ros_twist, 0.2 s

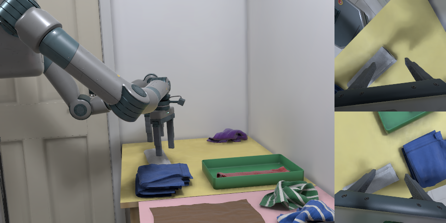R 571 -85 847, 3 -1 -100, -71 -70 -1, 100. L 601 144 847, 2 -1 -100, 71 70 1, 100. Base. Camera 106 -1528 1267, 31 93 -17, 95 -32 -5

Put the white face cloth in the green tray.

right_twist: {linear: {x: -0.015, y: -0.004, z: 0.003}, angular: {x: -0.05, y: -0.01, z: 0.65}}
right_gripper: {position: 0.100}
left_twist: {linear: {x: -0.015, y: 0.003, z: 0.004}, angular: {x: -0.02, y: -0.03, z: 0.65}}
left_gripper: {position: 0.100}
cmd_vel: {linear: {x: 0.000, y: 0.000}, angular: {z: 0.00}}
